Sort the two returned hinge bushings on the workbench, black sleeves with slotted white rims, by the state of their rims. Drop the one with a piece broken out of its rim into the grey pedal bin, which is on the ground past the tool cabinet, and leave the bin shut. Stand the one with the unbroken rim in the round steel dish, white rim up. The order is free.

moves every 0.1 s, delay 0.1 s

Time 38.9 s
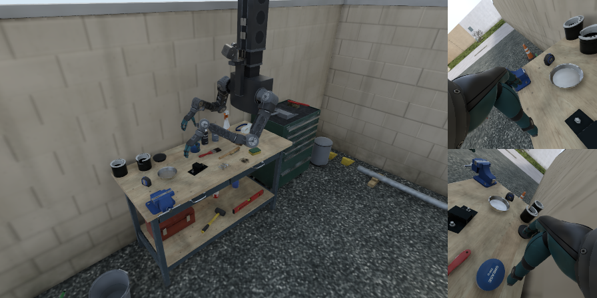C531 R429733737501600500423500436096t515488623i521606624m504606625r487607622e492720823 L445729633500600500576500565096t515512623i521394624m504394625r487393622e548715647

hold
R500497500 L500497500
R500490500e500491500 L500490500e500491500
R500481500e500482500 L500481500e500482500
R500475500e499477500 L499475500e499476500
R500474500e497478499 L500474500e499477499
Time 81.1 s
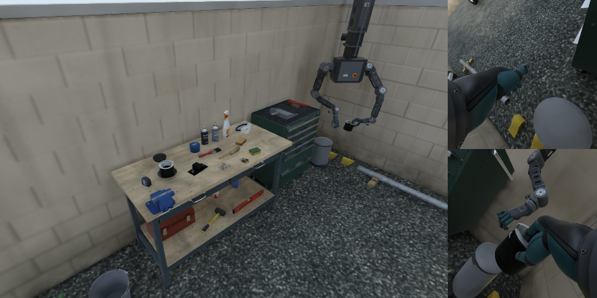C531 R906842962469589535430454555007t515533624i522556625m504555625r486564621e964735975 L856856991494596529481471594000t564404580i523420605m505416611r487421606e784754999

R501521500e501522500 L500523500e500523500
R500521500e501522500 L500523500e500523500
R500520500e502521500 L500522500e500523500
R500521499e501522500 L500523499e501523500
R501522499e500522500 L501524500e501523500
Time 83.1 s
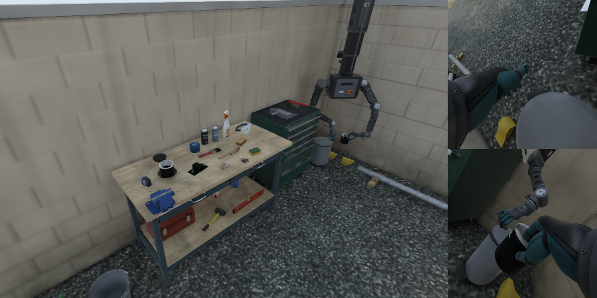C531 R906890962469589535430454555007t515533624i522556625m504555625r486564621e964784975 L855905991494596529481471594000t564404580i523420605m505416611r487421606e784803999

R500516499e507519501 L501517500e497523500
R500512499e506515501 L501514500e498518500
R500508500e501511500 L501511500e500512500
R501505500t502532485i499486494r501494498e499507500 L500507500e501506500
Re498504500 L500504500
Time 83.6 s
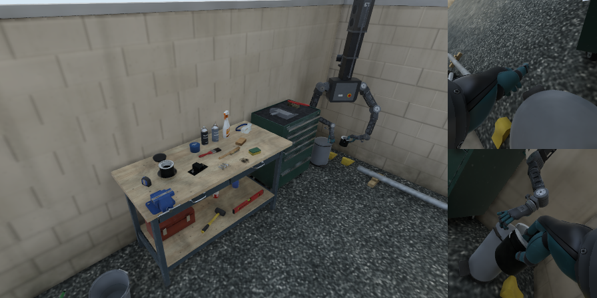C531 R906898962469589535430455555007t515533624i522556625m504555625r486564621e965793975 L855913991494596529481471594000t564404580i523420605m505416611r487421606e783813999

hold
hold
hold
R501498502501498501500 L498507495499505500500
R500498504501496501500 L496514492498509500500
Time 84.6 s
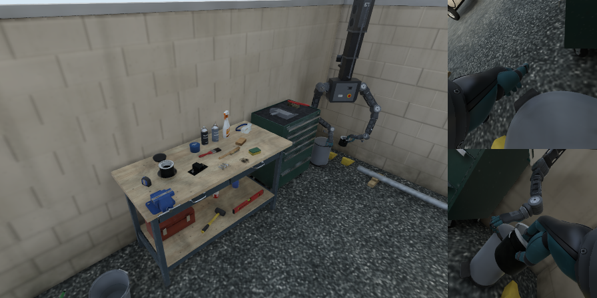C531 R905899966465588532425453546007t515533624i522555625m504555625r487564621e969793979 L852926985500597524503476597000t564404580i523420605m505416611r487421606e790814999

R501497508501492501500 L498525509
R500497504 L498514518
L497504521499500500500
R499498500501500502500 L497491516498500500500
L498482508497500499500
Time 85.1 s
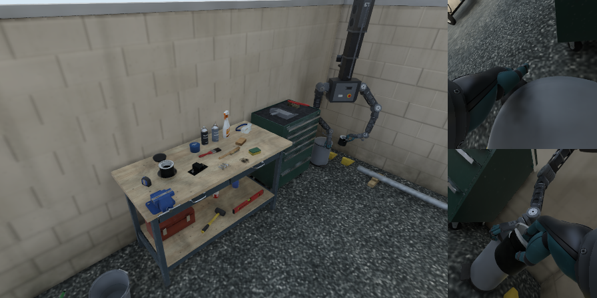C531 R905898969461588529421453540007t515533624i522555625m504555625r487564621e973792984 L851934991501597523506477597000t564404580i523420605m505416611r487421606e799815999

R500498499 L500473506494500499500
L500466508492500499500
L499459513489500499500
L498454517487500499500
L498452522486500499500i500502500
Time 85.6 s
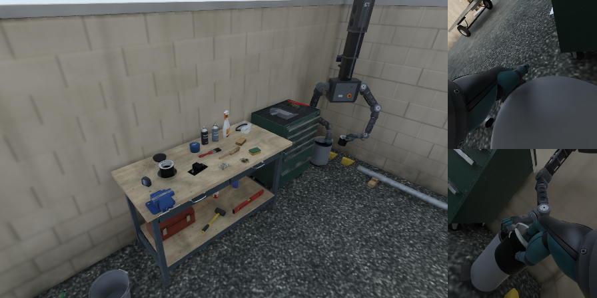C531 R905898968461587529422452540007t515533624i522555625m504555625r487564621e973792984 L851917994503599510506490599000t564404580i523418605m505416611r487421606e786813999

L498452525486500499500
L497454530486500499500i500503500
L497457534486500499500i500503500
L497461537486500499500
L497465538487500499500
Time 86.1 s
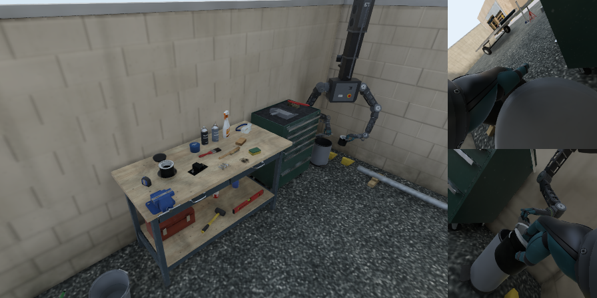C531 R905898968461587529422452540007t515533624i522555625m504555625r487564621e973792984 L849893999506599485506514599000t564404580i523419605m505416611r487421606e775809999

L497472534489499499500
L498480526491499500500i500502499
L500489514494500500500
L501496505
hold
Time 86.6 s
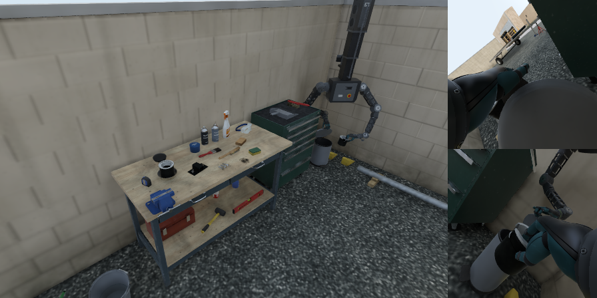C531 R905899969461587529422452539007t515533624i522555625m504555625r487564621e973792984 L848882999507595470506529595000t564404580i523421605m505416611r487421606e774806999

Li500499500
R499498501
R491499508
R480500516502500501500
R467502525502500502500 Li499499500
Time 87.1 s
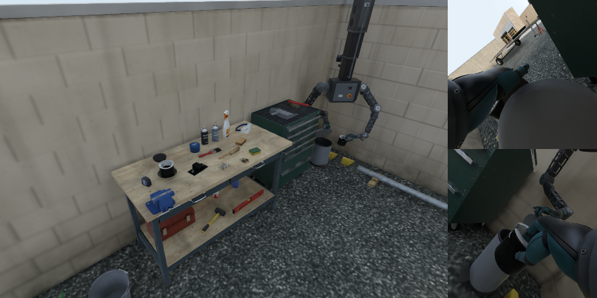C531 R903899970461587529422452539007t515533624i522555625m504555625r487564621e973793985 L848882999507595470506529595000t564404580i523420605m505416611r487421606e774806999

R459503530502499503500
R457503533502499503500
R457502533
R457502532502500502500e484513506
R457503532502500503500e480514506 Li501500500
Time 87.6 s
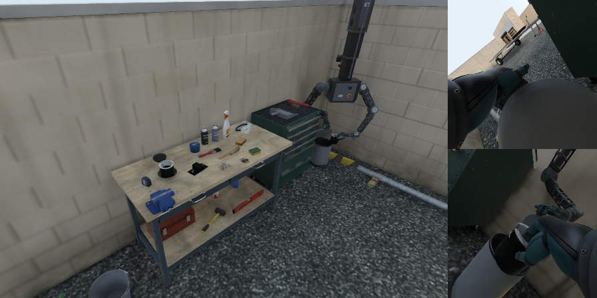C531 R882901986458586530423449538007t515533624i522555625m504555625r487564621e967798989 L848882999507595470506529595000t564404580i522419605m505416611r487421606e774806999

R459508530502500503500e476516508
R464513528502499502500e473518510
R473519522
R481523515501500501500t503533485i498486494r501494497
R489525509 Li500501501
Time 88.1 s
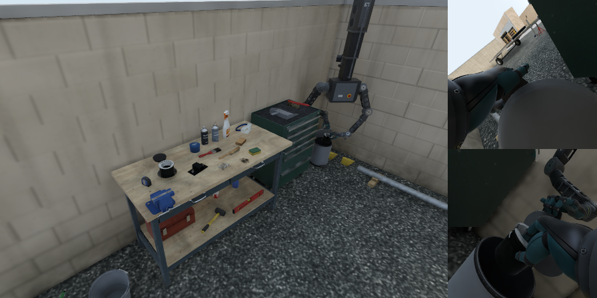C531 R864909999456584531424447536007t515533624i522555625m504555625r487564621e954807994 L848882999507595470506529595000t564404580i523419605m505416611r487421606e774806999

R492524506500500500500t502525491i498489496m500495498r500495498
R496515504500500500500t500509498i500496499m500498500r500499500 Li500501500
Rt500499500i501501500m500501500r500502501
Rt499498499i501503500m500504500r500504500
Rt498500498i501504499m500506499r499505500
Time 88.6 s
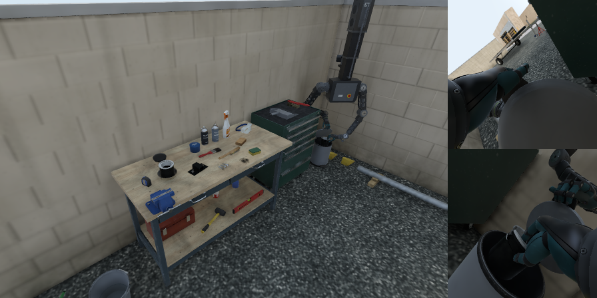C531 R860917999456584530424447537016t517525625i522558626m504556626r488566622e942812997 L848882999507595470506529595000t564404580i523420605m505416611r487421606e774806999

Rt499490499i500517499m500516499r500512500
Rt499488500i499518500m500514499r500512501
Rm500514500r500507500
Rr500501500
hold
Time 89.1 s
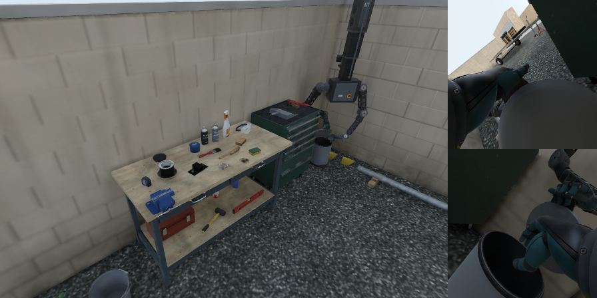C531 R861917999456584531424446537043t515517624i522576625m504575625r487578622e942811996 L848882999507595470506529595000t564404580i523420605m505416611r487421606e774806999

Li500500499
hold
hold
R505489498t500494500i499506500m500507500r500506500
R511478496t500482500i499518500m500518500r500517500 L500500500
R522468494t501475500i500527499m500528500r500523501 L501502497501500500500
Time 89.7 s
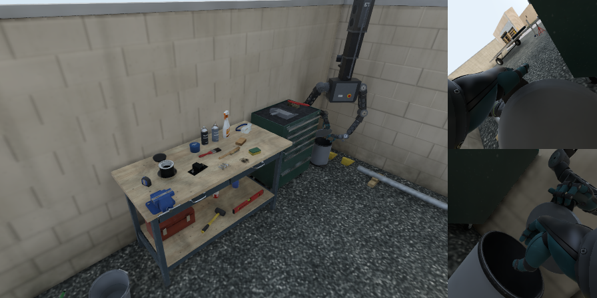C531 R861915999456584531424446537048t515515624i521578625m504579625r487579622e944811996 L848882999507595470506529595000t564404580i523420604m505416611r487421606e774806999

R529466494m500521500r500519500 L502506492503500500500
R537474497t500489498 L502515480506500501500
R540487501t500496499r500506499 L503524470509500501500i500500501
R534496503i500501500e520488503 L503530466511500501500
R524499502 L503532468512500501500
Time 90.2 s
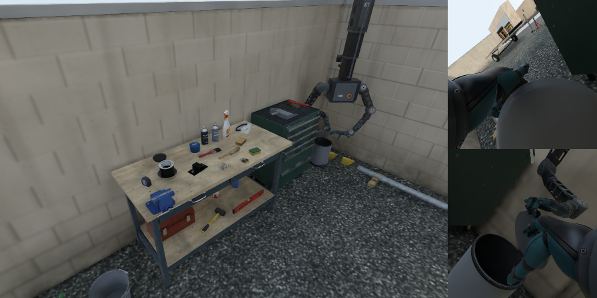C531 R877902999456584531424447537096t515489623i521605624m503606625r487604622e966801996 L849888999506597478506522597000t564404580i523420605m505416611r487421606e774808999

R514499502 L502534471512501501500
R509499502r500502500 L502536474512501501500
R505500501r500501500 L502538478512500501500
L502539480512500501500
L502538483511500501500
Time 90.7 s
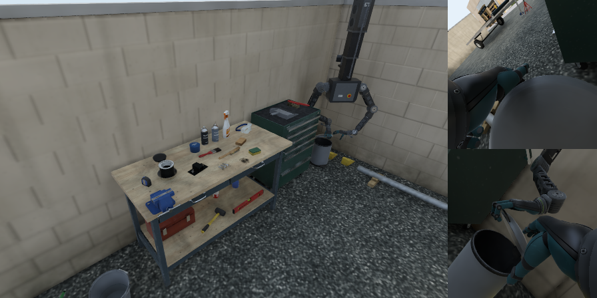C531 R885902999456584531424447537096t515488623i521606624m504606625r487607622e970799996 L850906999504600499506501600000t564404580i523420605m505416611r487421606e779811999

L501537486510500501500
L501536489510500501500i500500499
L501534491509500500500
L501527494507500500500
L500521496505500500500
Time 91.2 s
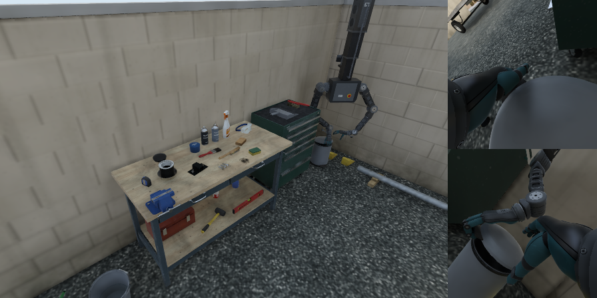C531 R885902999456584531424447537096t515488623i521606624m504606625r487607622e970799996 L851926993502598517506483598000t564404580i523419605m505416611r487421606e791814999

L500517497504500500500
L500515497
L500509498501500500500
hold
hold
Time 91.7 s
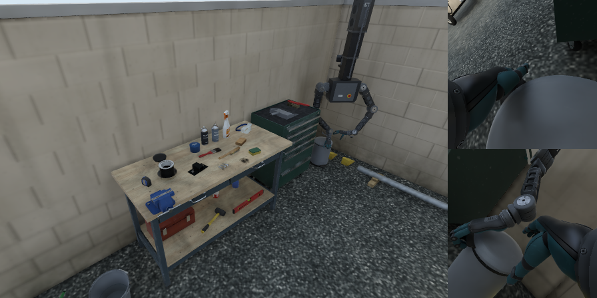C531 R885902999456584531424447537096t515488623i521606624m504606625r487607622e970799996 L851935991502597523506477597000t564404580i523420604m505416611r487421606e798815999

hold
L502500488
L504497477
L504486473
L502472479
